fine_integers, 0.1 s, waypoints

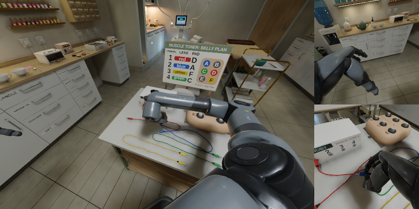R 510 -223 80, 48 20 -85, -12 -95 -29, 1, tips 15 31 108, 24 52 109, 6 45 63, -14 43 56. L 580 364 266, 40 -27 -88, -64 -77 -6, 71, tips 17 13 122, 29 -105 124, 6 -44 75, -13 -40 67. Base. Head -27 42. Camera 125 -38 594, 66 -34 -67, -45 -89 0
51018,-22291,7964,-27849,2742,-6927,69,1540,3145,10758,2435,5189,10923,560,4540,6303,-1361,4336,5600,58030,36382,26605,27536,-10220,7301,7094,1684,1294,12185,2896,-10491,12352,560,-4410,7497,-1310,-4027,6700,0,0,0,-4717,7330

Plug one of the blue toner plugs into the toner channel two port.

54974,-22270,7959,-27227,6005,-7651,0,1877,4325,10261,2338,4166,10273,560,4543,6296,-1340,4278,5626,58024,36400,26663,27532,-10204,7257,7102,1683,1262,12196,2905,-10594,12350,560,-4409,7487,-1291,-4028,6690,-13,0,-2,-4696,7338
